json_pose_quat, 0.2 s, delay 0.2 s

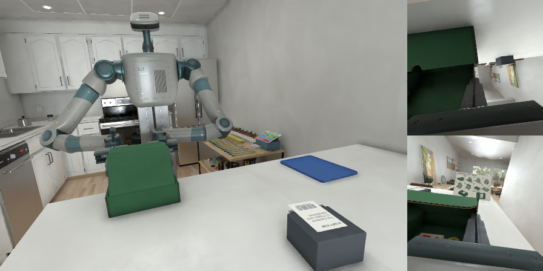R 596 -230 1056, 98 -1 -20, -2 -100 -2, 2. L 596 -18 1055, 98 2 -20, -2 100 -2, 2. Base. Camera 1368 -119 1325, -93 30 -22, 32 95 -6
{"right": {"position": [0.596, -0.230, 1.056], "rotation": [0.002, -0.773, 0.013, -0.634], "gripper": 0.002}, "left": {"position": [0.596, -0.018, 1.055], "rotation": [0.631, -0.013, 0.775, 0.000], "gripper": 0.002}, "base": [0.000, 0.000, 0.000]}

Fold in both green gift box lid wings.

{"right": {"position": [0.596, -0.229, 1.054], "rotation": [0.001, -0.774, 0.005, -0.634], "gripper": 0.042}, "left": {"position": [0.596, -0.019, 1.054], "rotation": [0.632, -0.010, 0.775, 0.002], "gripper": 0.000}}
